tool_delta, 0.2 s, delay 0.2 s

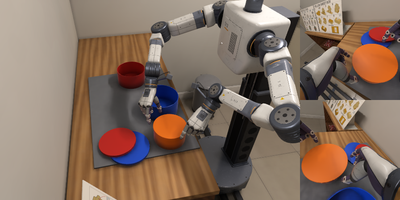R 14 821 856, 28 94 -20, -56 -1 -83, 55, tips 15 -1 125, 15 94 125, 6 44 75, -10 40 66, -21 39 59. L 157 822 761, -29 94 18, 55 1 84, 54, tips 15 0 125, 15 -94 125, 6 -44 74, -10 -40 66, -21 -39 59. Base. Camera 935, -1 64 77, 100 1 0

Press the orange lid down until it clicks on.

R499500507500500500499t500501499i500497500m500500500r500500500l500500500 L499499505500500500499t500499500i500502500m500500500r500500500l500500500 B500500500
